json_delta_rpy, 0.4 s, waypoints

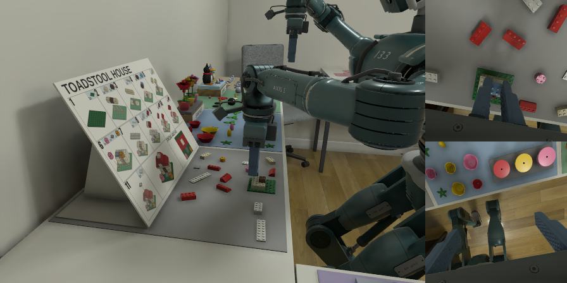R 329 -208 258, 0 0 -100, 0 -100 0, 110. L 406 250 43, 1 1 -100, -1 -100 -1, 15. Base. Camera 367 942 363, 18 -92 -35, -98 -20 1

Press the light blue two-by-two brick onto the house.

{"right": {"position": {"x": 0.0, "y": 0.0, "z": -0.1}}, "left": {"position": {"x": -2.5, "y": 2.8, "z": -11.0}, "rotation": {"roll": -0.5, "pitch": 0.5, "yaw": 0.0}, "grip": 0.00}, "base": {"forward": 0.1, "left": 0.1, "turn_left": 0.0}}
